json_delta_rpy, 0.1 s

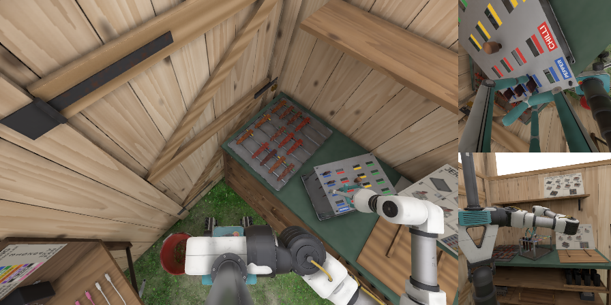R 231 -480 187, 37 8 -93, -63 75 -19, 49, tips 0 -23 200, -38 -22 122, -22 13 201. Base. Camera 47 -12 1034, 42 0 -91, -1 -100 -1

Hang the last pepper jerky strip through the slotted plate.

{"arm": {"grip": 0.29, "middle": {"middle_x": -0.8, "middle_y": 0.0, "middle_z": -1.0}}}
